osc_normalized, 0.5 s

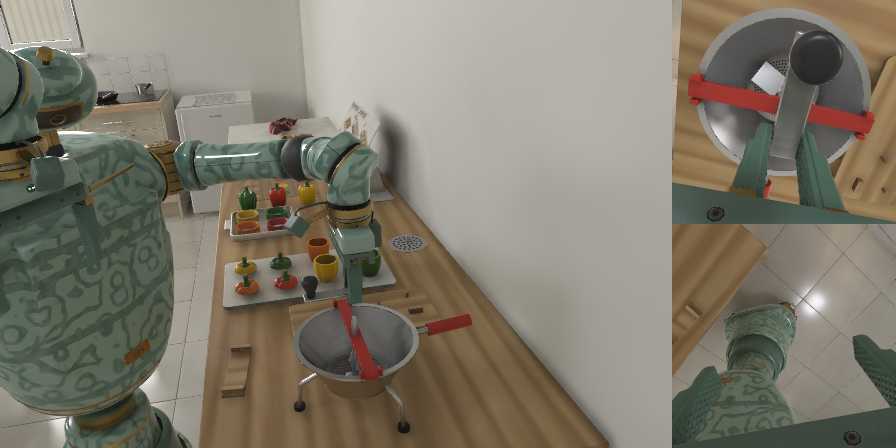R 345 -225 1254, 0 0 -100, 0 -100 0, 110. L 565 101 1094, 0 0 -100, -62 79 0, 21. Base. Camera 880 -531 1521, -43 81 -40, 89 45 -6

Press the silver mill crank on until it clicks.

[0.000, 0.000, 0.000, 0.000, 0.000, 0.000, -1.00, -0.002, 0.004, -0.151, -0.004, 0.012, -0.001, 1.00, 0.000, 0.000, 0.000]
